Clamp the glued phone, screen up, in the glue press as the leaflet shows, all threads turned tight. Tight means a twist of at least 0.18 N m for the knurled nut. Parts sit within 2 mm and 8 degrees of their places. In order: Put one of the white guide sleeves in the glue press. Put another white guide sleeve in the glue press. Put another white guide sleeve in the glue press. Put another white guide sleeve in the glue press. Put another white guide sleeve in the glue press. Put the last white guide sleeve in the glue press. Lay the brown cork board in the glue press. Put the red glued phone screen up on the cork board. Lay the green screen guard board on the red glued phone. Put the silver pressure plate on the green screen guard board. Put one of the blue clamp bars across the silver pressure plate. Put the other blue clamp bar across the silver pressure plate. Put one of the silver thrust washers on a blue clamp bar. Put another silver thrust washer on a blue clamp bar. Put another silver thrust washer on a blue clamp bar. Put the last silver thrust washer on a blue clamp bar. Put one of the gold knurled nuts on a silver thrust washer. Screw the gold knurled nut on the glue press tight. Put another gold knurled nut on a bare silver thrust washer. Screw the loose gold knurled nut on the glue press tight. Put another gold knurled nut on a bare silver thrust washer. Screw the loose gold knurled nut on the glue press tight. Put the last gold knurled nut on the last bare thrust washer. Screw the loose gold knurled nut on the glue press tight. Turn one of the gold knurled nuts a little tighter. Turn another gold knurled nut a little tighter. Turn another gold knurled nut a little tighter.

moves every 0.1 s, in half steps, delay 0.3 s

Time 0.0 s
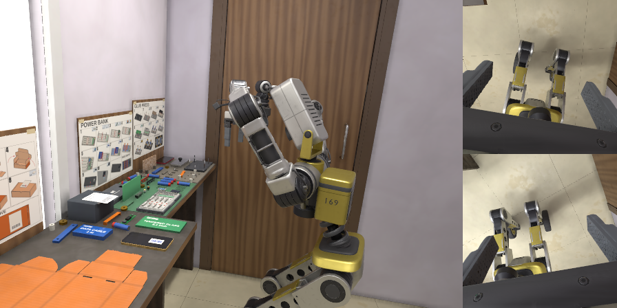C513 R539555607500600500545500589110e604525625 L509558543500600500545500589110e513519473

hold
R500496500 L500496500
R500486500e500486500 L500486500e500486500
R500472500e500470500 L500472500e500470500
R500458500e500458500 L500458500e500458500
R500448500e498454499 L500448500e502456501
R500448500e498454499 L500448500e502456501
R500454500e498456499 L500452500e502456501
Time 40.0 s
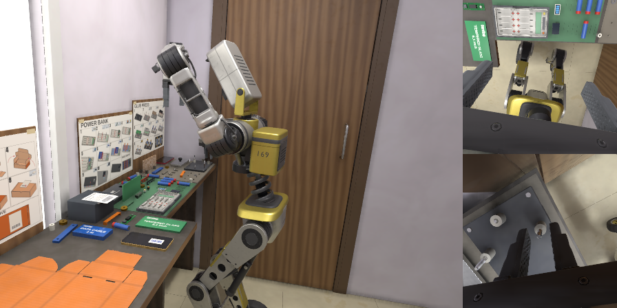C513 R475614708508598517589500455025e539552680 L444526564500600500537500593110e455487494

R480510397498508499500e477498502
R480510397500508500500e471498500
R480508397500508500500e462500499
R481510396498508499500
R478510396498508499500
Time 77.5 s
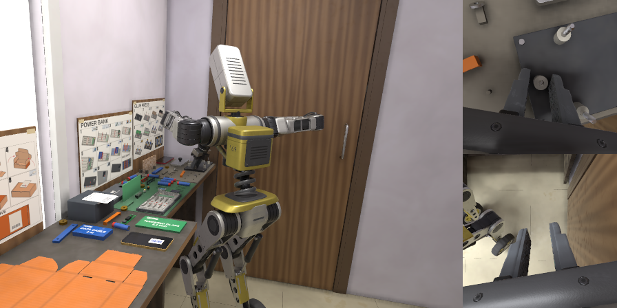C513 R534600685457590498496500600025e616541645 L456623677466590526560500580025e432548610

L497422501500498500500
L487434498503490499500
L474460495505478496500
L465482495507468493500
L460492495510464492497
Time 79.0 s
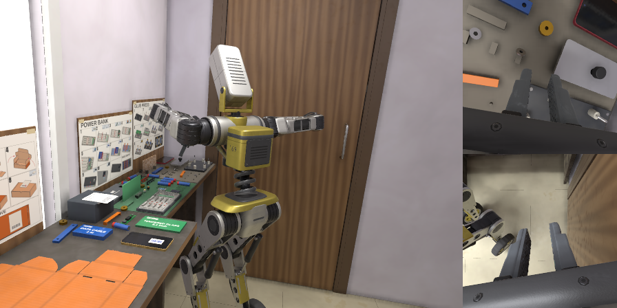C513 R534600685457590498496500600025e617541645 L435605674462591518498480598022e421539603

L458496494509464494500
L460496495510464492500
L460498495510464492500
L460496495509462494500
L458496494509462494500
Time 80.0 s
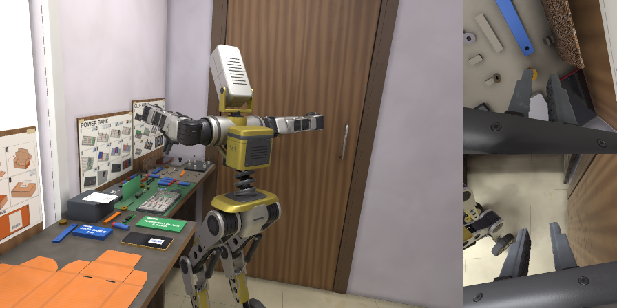C513 R534600685457590498496500600025e617541645 L413603671467594509435470570019e413541597

L460496495510464492500
L460496495509464494500
L463496494509466494500
L467496495507470493500
L475498498506478494500
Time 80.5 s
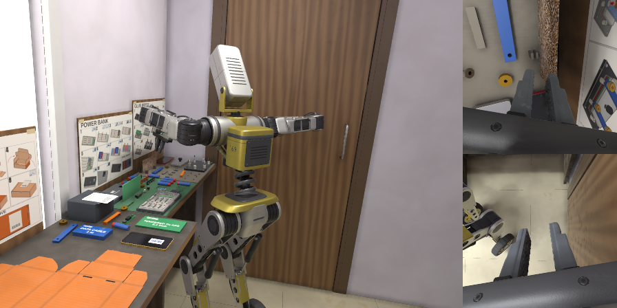C513 R534600685457590498496500600025e617541645 L402602669470595507414470541016e410542594

L484498499504486498500
hold
hold
L500500500
hold
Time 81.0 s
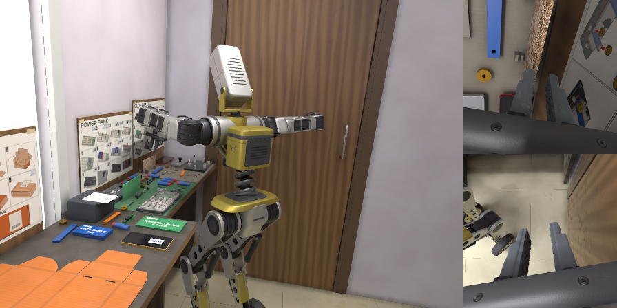C513 R534600685457590498496500600025e617541645 L395601668473596506406473520016e409543593

R500500500503494499500 L500502500
R500500500519460501500 L497510501
R500500500535426502500 L496520502
R500500500545408501500 L493534503
R500500500547404502500 L492540504
R500500500547402502500 L495538504
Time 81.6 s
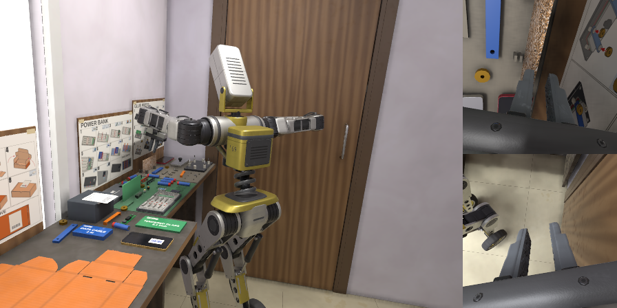C513 R534600685457590498477491597025e616541645 L395603668473596506406472520016e409543593

R500500500547404502500 L499526502
R500500500547404502500e504510498 L500520500
R500500500547404502500 L498516499
R499500502548404501500
R500500500548404501500 L500502500500500500484
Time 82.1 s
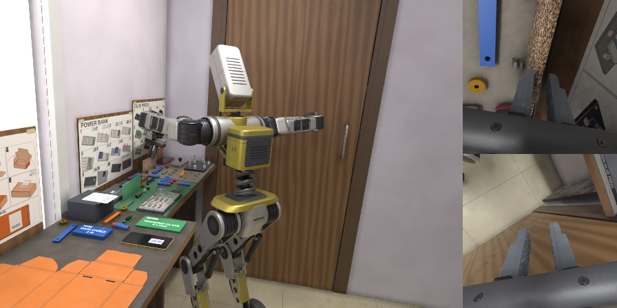C513 R534600685456590498415460534025e617542645 L394611669473596506406472521016e410548594

R500500500547402502500
R500500500547402502500 L500498500
R500500500547404502500 L494488501
R500500500548404501500 L493474500
R500500500548404501500e499510502 L496458499
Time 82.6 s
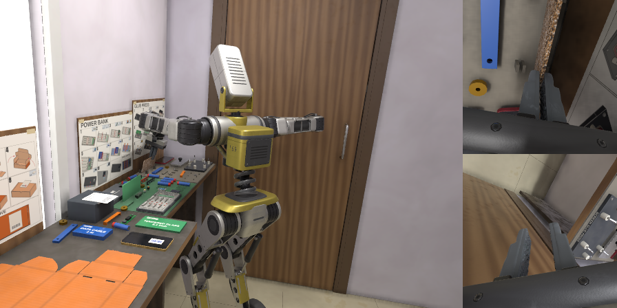C513 R534600685456590498428464441025e617543645 L395613669474596506406473520004e410549595

R498500499545408501500 L498448499e498466496
R494498498528438502500 L514450497
R489498495513470502506 L541458493
R477494492511482502500 L570468489
R467492485512478503507 L588474487499498497500
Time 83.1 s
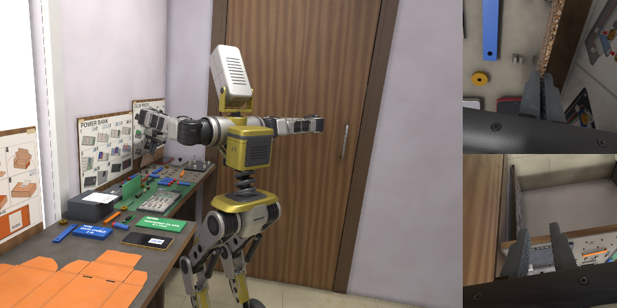C513 R533600685457590499501499400025e617544645 L394604669473596506406472520003e409545594

R461490483515472503500 L583482491498496489500
R456490483515468503505 L568490495497496479500
R452488482515468503500 L554496498498494470500
R453488480517468504506 L544498498499492466500
R455488482517468504500 L540498501498490463500
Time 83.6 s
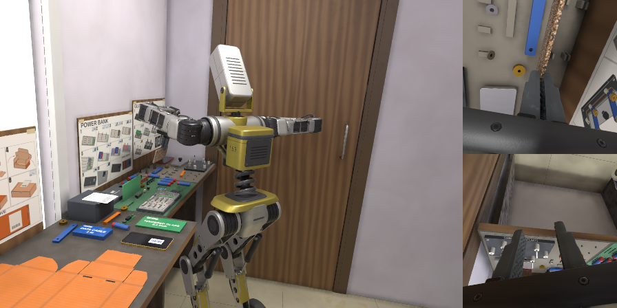C513 R526598681455589499523511403041e615545649 L413597666478597505405477519003e410539593

R455488482517468504505 L545500501498492463500
R453490480517468504500 L548500503500492464500
R455490482518468502505 L547498502500492464500
R455488482518468502500 L547496502498492463500
R455488482517468504506 L549498502497492464500
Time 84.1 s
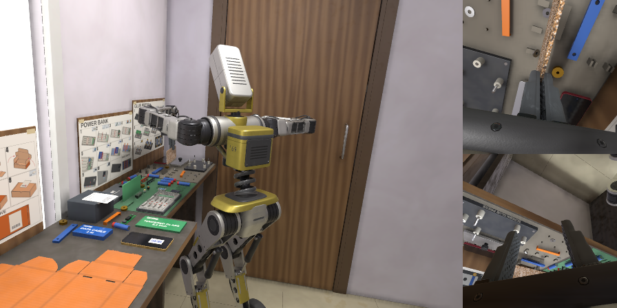C513 R513595676453588498550525417052e609548657 L426596666509600503401508512003e409542593

R455490482515468503500 L549498502497492464500
R455490482515466503505 L548496503500492464500
R453488480517466504500 L545494504500490464500
R455488482517468504505 L547494502497492464500
R455490482517468504500 L547494502497492464500
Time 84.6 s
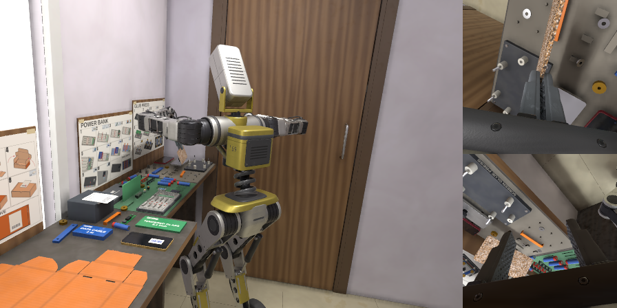C513 R501592671451587497571538441068e601551666 L439596667541591504409540505003e409549593

R455490482517468504506e454500529 L547494505498492463500
R453488480517468504500 L545494504500492464500
R455488482517468504505 L545492504499492466500
R455490482517468504500 L541492503498492467500
R456490480517468504504 L537494503498492470500
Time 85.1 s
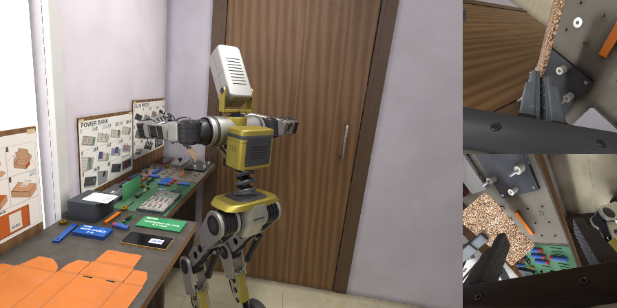C513 R489589666449586496583547471079e589553675 L451594668568573507427568498003e409557592

R457490481515470503500 L526496501500494478500
R462490484513474502500 L516496501500498486500
R473494489509482501500 L507498500
R484496494506488502500 L503500499499500497500
R492498497
